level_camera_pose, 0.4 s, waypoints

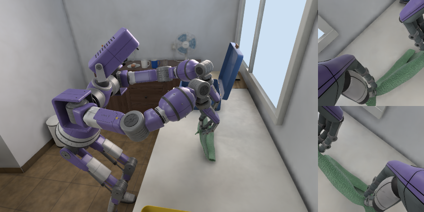R 169 526 690, -34 93 10, 93 35 -11, 0, tips 16 38 124, 22 51 126, 2 48 124, -13 47 122. L 215 518 846, -34 93 10, -84 -35 41, 0, tips 16 -45 122, 22 -57 126, 3 -53 124, -12 -49 122. Base. Camera 690, -4 49 87, 100 7 0
R542631423466593510593535489000t500500500i500500500m500500500r500500500 L554630461466593510416465541000t500500500i500500500m500500500r500500500 B500500500

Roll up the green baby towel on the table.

R543631422465593510593536489000t505536481i497476488m502491495r500501500 L554629461t504471484i497523490m502510495r500499500 B501500500
